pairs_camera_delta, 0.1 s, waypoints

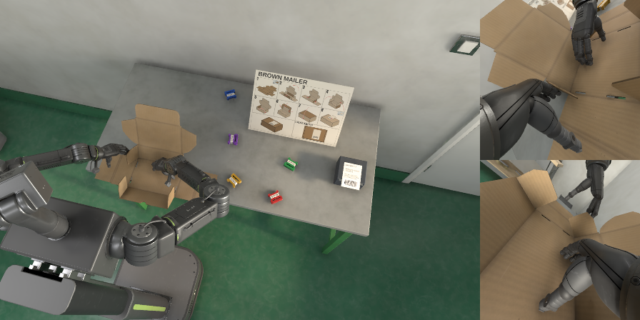R -347 60 1569, 0 40 92, -89 -42 18, 81, tips 12 -10 103, 18 89 104, 5 88 105, -10 90 102, -24 88 86. L -546 -2 1550, 4 40 92, -79 58 -22, 81, tips 13 11 103, 19 -86 105, 3 -90 105, -11 -90 102, -24 -88 86. Base. Camera 2237, -3 -41 -91

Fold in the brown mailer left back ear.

R: position x=+1 y=+3 z=+5 rotation rx=-0.5 ry=+0.4 rz=+0.0 grip=-9 thumb thumb_x=+0 thumb_y=+4 thumb_z=+1 index index_x=+1 index_y=+0 index_z=+0 middle middle_x=-2 middle_y=-1 middle_z=+1 ring ring_x=+0 ring_y=+0 ring_z=-1 little little_x=+0 little_y=+0 little_z=+0 | L: position x=+38 y=-1 z=+4 rotation rx=-0.3 ry=+1.0 rz=+3.2 thumb thumb_x=+0 thumb_y=+0 thumb_z=+0 index index_x=+1 index_y=+1 index_z=+0 middle middle_x=-1 middle_y=+0 middle_z=+0 | base forward=+1 left=+0 turn_left=+0.0
